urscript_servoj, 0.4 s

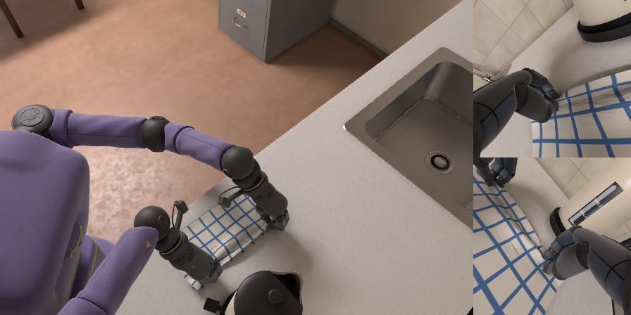R joints 142 12 -113 96 85 -85 108, 609 -69 17, 3 -1 -100, 88 -48 3, 5, tips 17 29 106, 26 49 107, 7 49 107. L joints 102 7 -51 55 52 -80 13, 756 66 14, 2 0 -100, -91 41 -2, 0, tips 18 -38 101, 26 -50 105, 7 -50 105. Torso joints 143. Camera 683 -332 919, -2 54 -84, 100 6 2
servoj([2.4869, 0.2147, -1.9702, 1.6723, 1.4904, -1.4765, 1.8835]) # right
rq_move(240) # right
set_thumb([0.017, 0.029, 0.106]) # right
set_index([0.026, 0.049, 0.107]) # right
set_middle([0.007, 0.049, 0.107]) # right
servoj([1.7861, 0.1154, -0.8907, 0.9541, 0.9010, -1.3970, 0.2282]) # left
rq_move(255) # left
set_thumb([0.018, -0.038, 0.101]) # left
set_index([0.026, -0.050, 0.105]) # left
set_middle([0.007, -0.050, 0.105]) # left
set_torso([0.143])

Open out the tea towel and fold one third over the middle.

servoj([2.4955, 0.2108, -1.9609, 1.6737, 1.4992, -1.4889, 1.8816]) # right
rq_move(255) # right
set_thumb([0.016, 0.037, 0.106]) # right
set_index([0.026, 0.041, 0.107]) # right
set_middle([0.007, 0.041, 0.107]) # right
servoj([1.7968, 0.1175, -0.8852, 0.9596, 0.9044, -1.4135, 0.2299]) # left
set_thumb([0.020, -0.054, 0.095]) # left
set_index([0.026, -0.035, 0.097]) # left
set_middle([0.007, -0.042, 0.102]) # left
